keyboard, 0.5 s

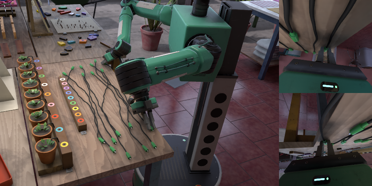R -159 787 1563, -56 71 43, -61 0 -79, 12. L 114 787 964, 35 71 -61, 87 0 50, 13. Camera 803, 4 54 84, 100 -8 0

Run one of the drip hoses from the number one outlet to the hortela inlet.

R> d1 r6 x12 L> r3 w1 x13
